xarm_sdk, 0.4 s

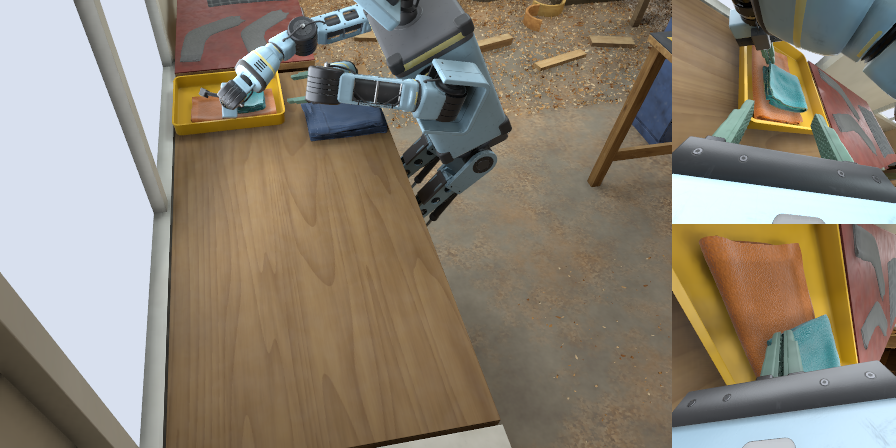R 681 -189 58, 16 -71 -69, -9 -70 70, 3. L 448 -126 140, 80 -47 -37, -29 -84 46, 77. Base. Camera 589 1409 1198, -12 -65 -75, -98 18 0
right.set_servo_cartesian([680.7, -189.1, 57.8, 134.3, -10.2, 2.9])
right.set_gripper_position(21)
left.set_servo_cartesian([447.7, -125.8, 139.7, 128.9, -54.2, 26.5])
left.set_gripper_position(593)
base.move(0.0, 0.0, 0.0)

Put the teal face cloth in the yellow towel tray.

right.set_servo_cartesian([679.3, -190.2, 59.2, 134.3, -10.2, 2.9])
right.set_gripper_position(133)
base.move(0.0, 0.1, 0.0)
